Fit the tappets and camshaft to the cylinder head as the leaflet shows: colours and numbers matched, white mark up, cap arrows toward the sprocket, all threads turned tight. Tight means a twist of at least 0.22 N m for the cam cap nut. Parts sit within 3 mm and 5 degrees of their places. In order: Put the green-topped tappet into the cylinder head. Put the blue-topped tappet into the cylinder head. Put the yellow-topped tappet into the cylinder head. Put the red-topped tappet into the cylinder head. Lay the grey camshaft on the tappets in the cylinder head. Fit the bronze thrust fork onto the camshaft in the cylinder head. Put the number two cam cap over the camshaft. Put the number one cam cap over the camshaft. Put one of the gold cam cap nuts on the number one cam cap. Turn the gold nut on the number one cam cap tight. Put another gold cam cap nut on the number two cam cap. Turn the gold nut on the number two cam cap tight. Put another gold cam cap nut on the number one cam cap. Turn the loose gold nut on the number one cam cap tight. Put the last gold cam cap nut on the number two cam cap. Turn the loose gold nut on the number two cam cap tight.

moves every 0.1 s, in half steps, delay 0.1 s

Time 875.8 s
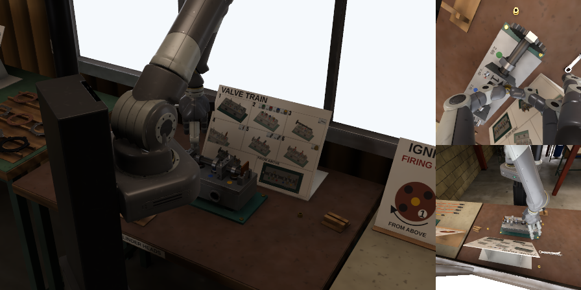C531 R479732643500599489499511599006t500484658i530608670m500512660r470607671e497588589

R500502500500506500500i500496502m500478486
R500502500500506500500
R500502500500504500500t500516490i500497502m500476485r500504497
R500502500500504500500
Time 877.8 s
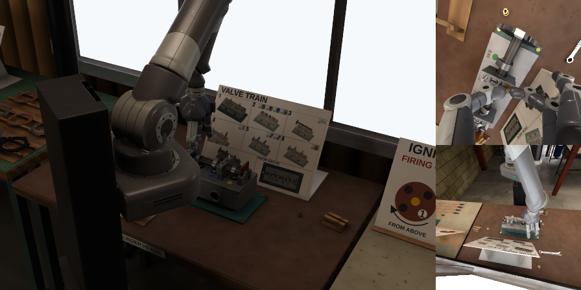C531 R479732643498599489517511598005t500484658i530595676m500512660r470607671e497587589

R500502500500506500500
hold
R500502500500504500500
R500502500500508500500
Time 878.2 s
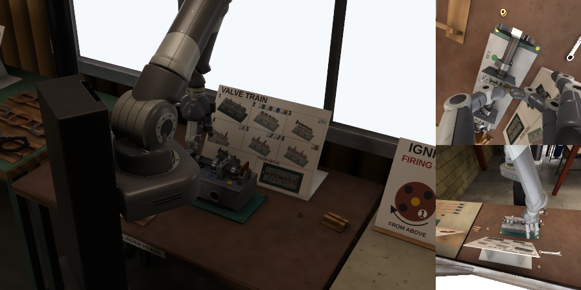C531 R479732643498599489519511598005t500484658i530595676m500512660r470608670e497587589

R500502500500516500500
R500502500500526500500
R500502500500530500500
R500502500500530500500
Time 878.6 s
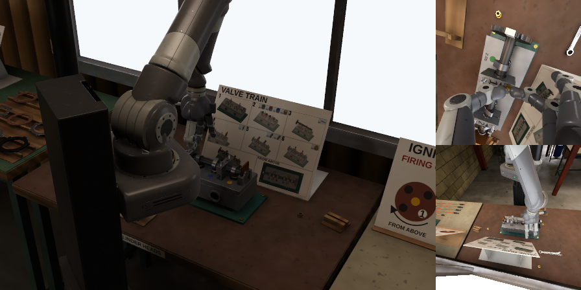C531 R479732643496599490536511593005t500484658i530595676m500512660r470608670e496587589

R500502500501530498500
R500502500501532498500
R500502500500532500500
R500502500500532500500
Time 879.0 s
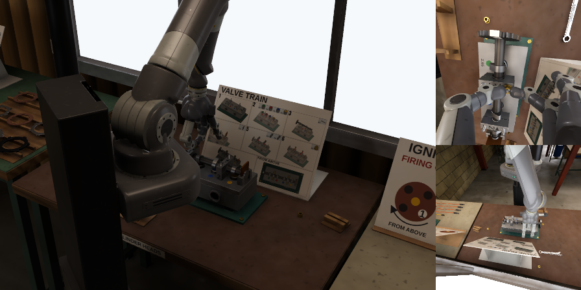C531 R479732643494599491553510584005t500484658i530595676m500512660r470608670e495586589

R500502500500532500500
R501502498500532500500
R501502498500532500500
R501502498500532500500
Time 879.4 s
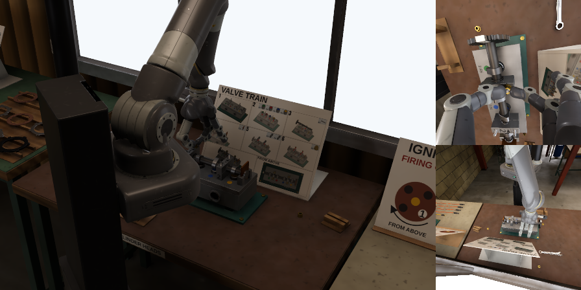C531 R480732643492599493571511570006t500484659i530595676m500513660r470608670e495585588

R498502499500532500500e498498499
R498504499500530500500
R498504499500520500500
hold
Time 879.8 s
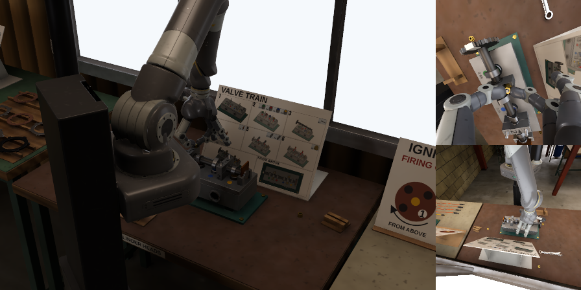C531 R480732642491599495584510553007t500483659i530595676m500513661r470608670e494584588

hold
R500500500500500500500
hold
hold
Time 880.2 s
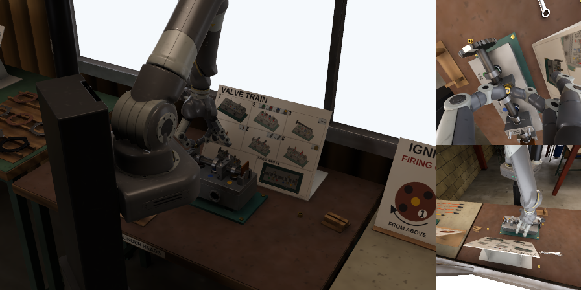C531 R480732642491599495584511553006t500483659i530595676m500513661r470608670e494584588

hold
Rt500519486m500472480
Rt500508495m500487493
Rt500499500m500500501
Rt500498500m500502500
Rt500497500m500504500
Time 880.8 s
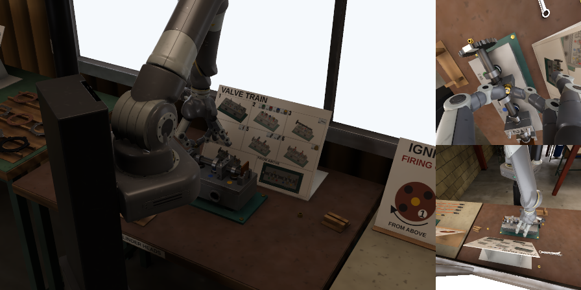C531 R480732643491599495585510552008t500482659i530595676m500513661r470608670e494584588

Rt500495500m500505500
Rt500494500i500512494m500507500r500507495
Rt500496499i500520489m500505499r500511491
Rt500499499m500503499
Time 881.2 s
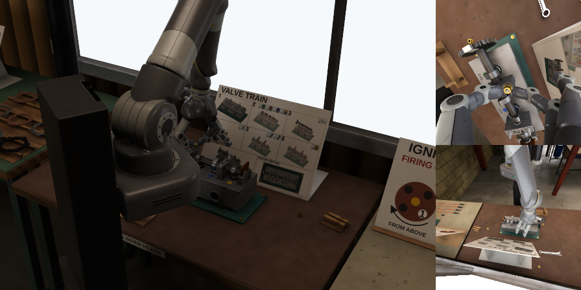C531 R480732642491599495585510552019t500477659i530605671m500520661r470613667e494584588

Ri500515490r500509493
Ri500511491r500508493
Ri500509493r500508493
Ri500506495r500508493
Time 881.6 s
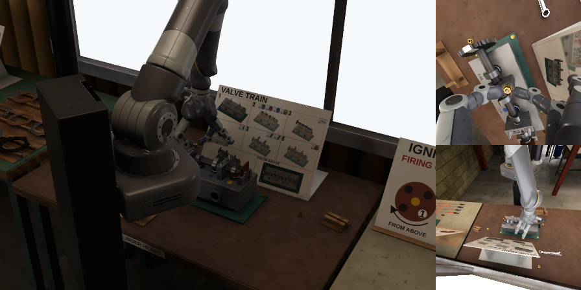C531 R480732642491599495585510552020t500477658i530621660m500520660r470618663e494584588

Rr500507494
Rr500505496
Rt500497500i500501499m500502500r500503497
R501484498m500503500
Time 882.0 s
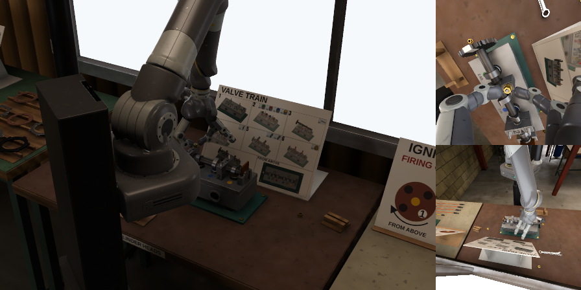C531 R480732642491599495585511552022t500476658i530624657m500521660r470623658e494584588

R504468498498502499500
R532468495498514499500
R567478490500528500500
R594490486501540498500
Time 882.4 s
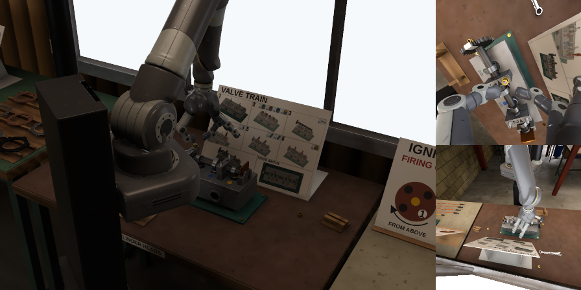C531 R487726641491599495590510543025t500475658i530624657m500523660r470625657e495580583

R602496485501546498500
R599500483501554498500
R600502481499560497500
R599508475499568497500
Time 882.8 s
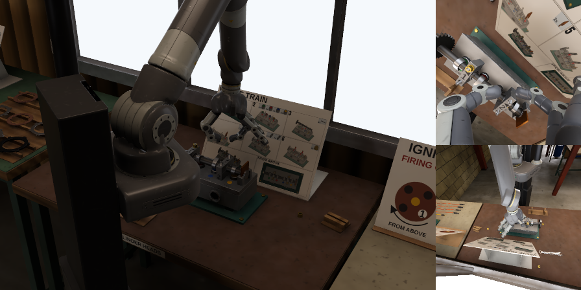C531 R509726638491600499600509504026t500475658i530625657m500523660r470625657e501580578

R598514470501576496500
R592520461499582494500
R586528452499586494500e517508497
R576536445498586496500e517512500
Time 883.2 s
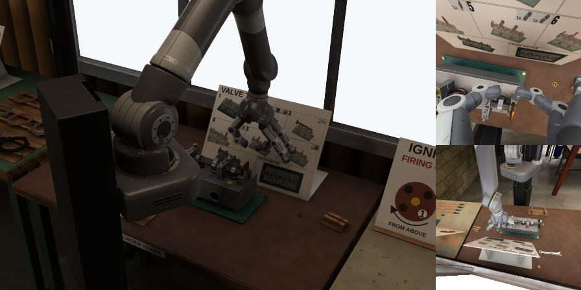C531 R529731629495600503583506444026t500475658i530625657m500523660r470625657e505581577

R569542438498588496500e513516506
R559548434496586495500e514520512
R554550431496580495500e518524512
R553552429497574498500
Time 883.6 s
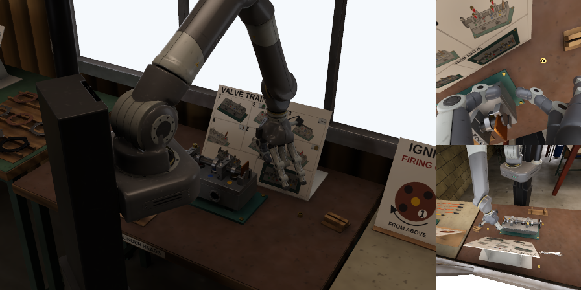C531 R543741615499600502532502405026t500474658i530625657m500523660r470625657e510586578

R556550432497568498500
R559546438497560498500
R559542446498552499500
R554534457498546499500
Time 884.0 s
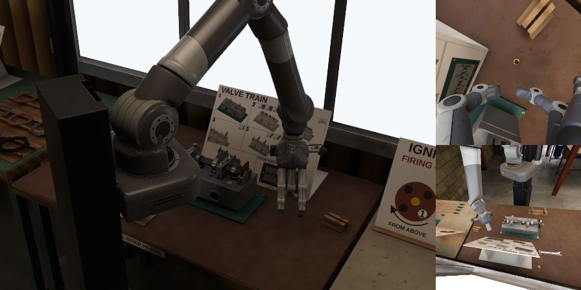C531 R556751601500600500485500401026t500474658i530625657m500523660r470625657e517594579

R545526465498540499500
R526522484498526499500
R509524494
R502522501
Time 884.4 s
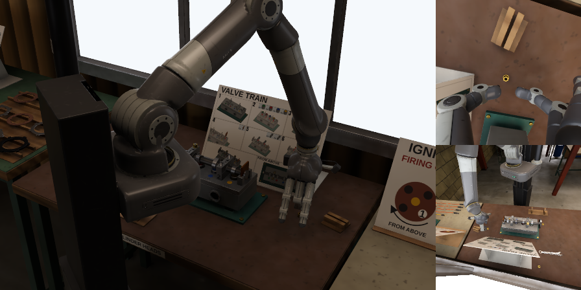C531 R563758597500600499465499406026t500475658i530625657m500523660r470625657e521600579

R500518500
R500512500
R500508500
R499506502
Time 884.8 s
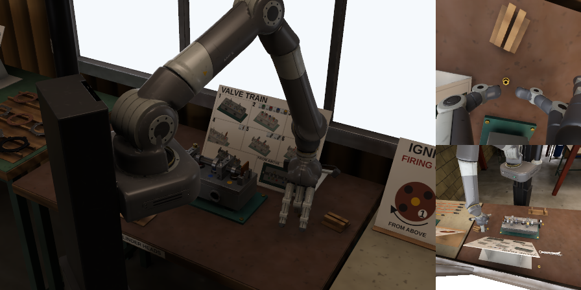C531 R563760597500600499465499406026t500475658i530625657m500523660r470625657e522602580

hold
hold
hold
R500512500
R501526503502500501500
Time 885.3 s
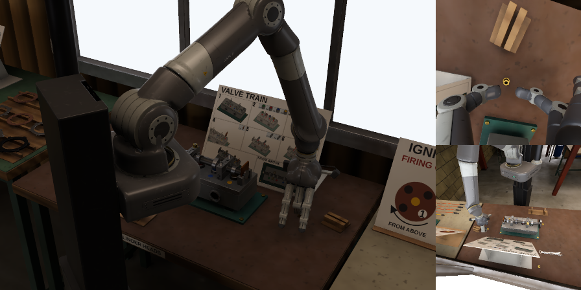C531 R563761597500600499465499406026t500475658i530625657m500523660r470625657e523603581

R499534504
R499536502
R499528502
R500520500501500498500
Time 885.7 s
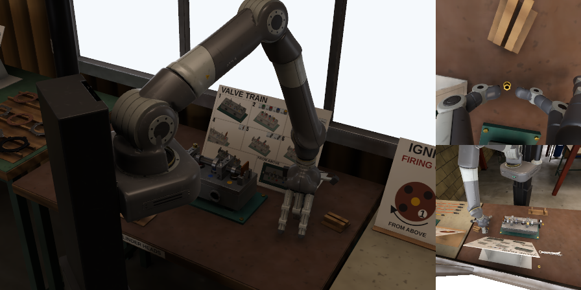C531 R562769598499600500465500406026t500475658i530625657m500523660r470625657e526609582

hold
hold
hold
Rt500507500m500495500
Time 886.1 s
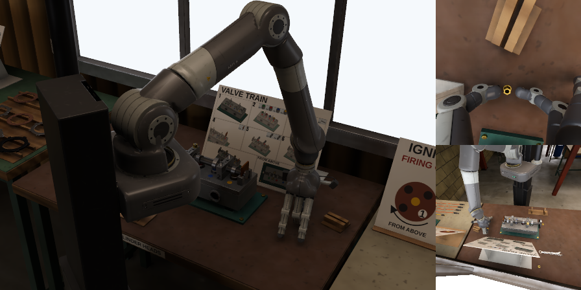C531 R562770598500600500465500406025t500475658i530625657m500523660r470625657e526610581

hold
Rm500495500
Rt500504500m500495500
Rm500495500
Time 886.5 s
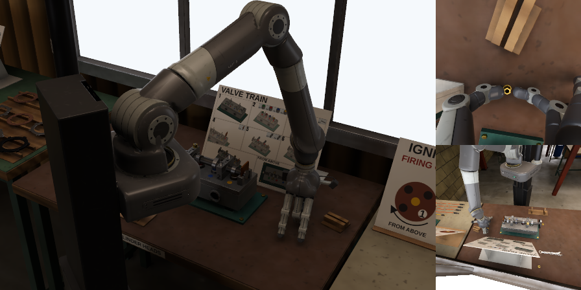C531 R562770598500600500465500406013t500481658i530625657m500518660r470625657e526610581

Rt500503499m500495500
Rt500504499m500495500
Rm500495500
R500502500t500499499m500499499
R500502500t500501498i500497503m500496497r500497503
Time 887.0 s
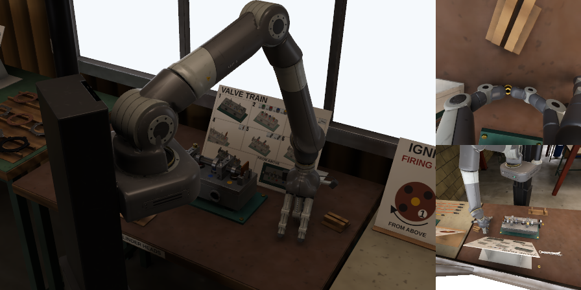C531 R562770598500600500465500406007t500483658i530625657m500513660r470625657e526610581

Ri500494505m500495497r500493506
Rt500503499i500493506r500493506
R500490500i500492506r500492506
R500470500i500492506r500492506
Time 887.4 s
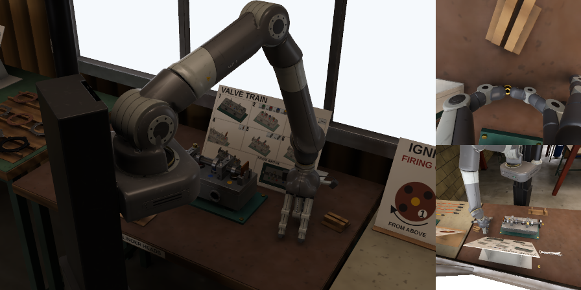C531 R562769598500600500465500406006t500483658i530618663m500512659r470618663e526609581

R496446502i500492506m500495498r500492506
R489422505t500504498i500492505r500492505e471438485
R483414508500496500500i500492505r500492505e462430484
R476418510499490502500i500492505r500492505
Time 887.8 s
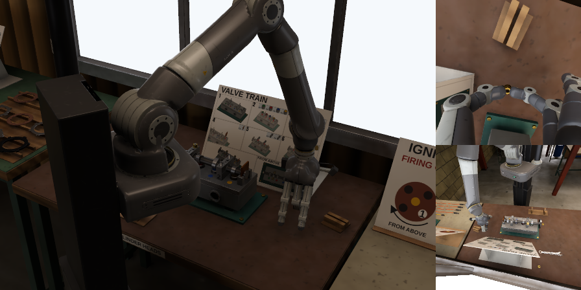C531 R560754599501600501466501406006t500483658i530608669m500512660r470607670e520597579

R474432514499480502500i500492505m500494497r500492505
R475450515499468502500i500492504
R475464512499460502500i500493503
R475468512500456500500
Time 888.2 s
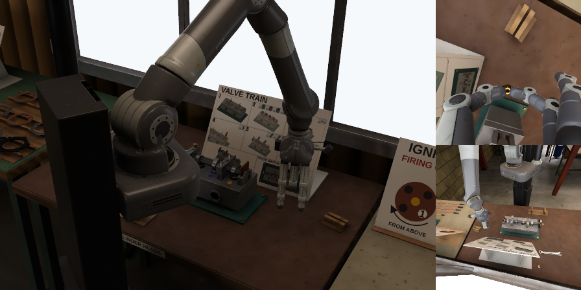C531 R555742601500600500488500401006t500483658i530598675m500512660r470600674e512587576

R474468514500450500500i500497502
R473470515500446500500
R471474514499442502500
R470474516499438502500
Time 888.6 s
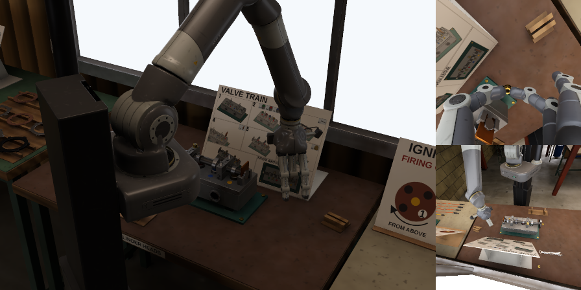C531 R549735605500600500529500404006t500483658i530596676m500512660r470600675e509581573

R468474515500432500500
R468476515500426500500e497480476
R468476515499422502500e500484476
R470476516499418502500e499484477
